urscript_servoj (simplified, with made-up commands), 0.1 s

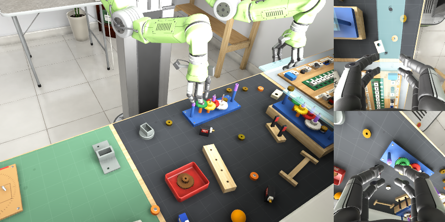R joints -22 -27 60 77 46 -124 -60, 436 -43 120, 14 10 -98, -59 81 0, 22, tips 18 -19 147, 18 19 146, -18 19 146, -18 -19 146. L joints 30 -14 60 67 60 -148 30, 427 396 148, 0 -1 -100, -100 1 0, 38, tips 19 26 146, 18 -27 146, -18 -27 146, -18 27 145. Torso joints 736. Base. Camera 953 -506 688, -61 39 -69, 49 87 6
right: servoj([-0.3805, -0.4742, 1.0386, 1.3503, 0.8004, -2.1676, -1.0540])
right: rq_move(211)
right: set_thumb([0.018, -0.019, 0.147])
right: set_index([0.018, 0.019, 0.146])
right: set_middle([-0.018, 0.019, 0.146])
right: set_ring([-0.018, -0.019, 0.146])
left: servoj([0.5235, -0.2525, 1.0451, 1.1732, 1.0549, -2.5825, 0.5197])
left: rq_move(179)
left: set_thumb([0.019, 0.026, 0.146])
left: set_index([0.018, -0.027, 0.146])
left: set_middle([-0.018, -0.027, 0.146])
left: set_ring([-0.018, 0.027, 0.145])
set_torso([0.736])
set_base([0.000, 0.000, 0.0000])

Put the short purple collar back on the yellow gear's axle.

right: servoj([-0.3822, -0.4717, 1.0289, 1.3500, 0.7929, -2.1565, -1.0620])
right: set_middle([-0.018, 0.018, 0.146])
right: set_ring([-0.018, -0.018, 0.146])
left: servoj([0.5236, -0.2533, 1.0465, 1.1732, 1.0558, -2.5836, 0.5205])
left: rq_move(209)
left: set_thumb([0.019, 0.004, 0.137])
left: set_index([0.018, 0.007, 0.131])
left: set_middle([-0.018, 0.007, 0.132])
left: set_ring([-0.018, -0.008, 0.129])
